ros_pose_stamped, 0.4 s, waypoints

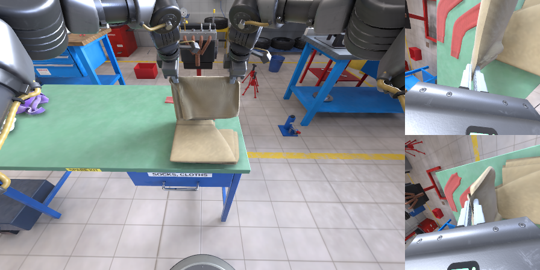R 722 -117 1072, 48 0 -88, -88 0 -48, 7. L 726 107 1073, 48 0 -88, -88 0 -48, 7. Base. Head 0 45. Camera 131 0 1349, 71 0 -71, 0 -100 0
right_pose: {position: {x: 0.7224, y: -0.1168, z: 1.0723}, orientation: {x: -0.686, y: 0.685, z: -0.175, w: 0.174}}
right_gripper: {position: 0.0072}
left_pose: {position: {x: 0.7265, y: 0.1069, z: 1.0729}, orientation: {x: -0.685, y: 0.685, z: -0.174, w: 0.176}}
left_gripper: {position: 0.0065}
base: {forward: 0.0000, left: 0.0000, turn_left: 0.000}
head: {pan: 0.000, tilt: 0.785}

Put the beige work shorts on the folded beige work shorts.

right_pose: {position: {x: 0.6079, y: -0.1179, z: 0.9621}, orientation: {x: -0.672, y: 0.673, z: -0.219, w: 0.217}}
right_gripper: {position: 0.0052}
left_pose: {position: {x: 0.6123, y: 0.1069, z: 0.9624}, orientation: {x: -0.672, y: 0.674, z: -0.218, w: 0.215}}
left_gripper: {position: 0.0057}
base: {forward: -0.0002, left: 0.0000, turn_left: 0.000}
